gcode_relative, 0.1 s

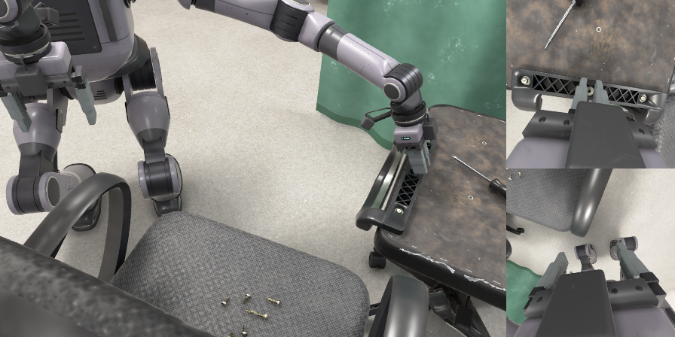R 398 65 782, 0 0 -100, 0 -100 0, 94. L 409 769 552, 29 34 -89, 78 -63 1, 16. Camera 974 285 1224, -67 12 -73, 18 98 0

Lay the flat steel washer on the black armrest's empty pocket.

T2 G91 G1 X0.1 Y-0.4 Z-2.9 A0.0 B0.0 C0.0 S13.3
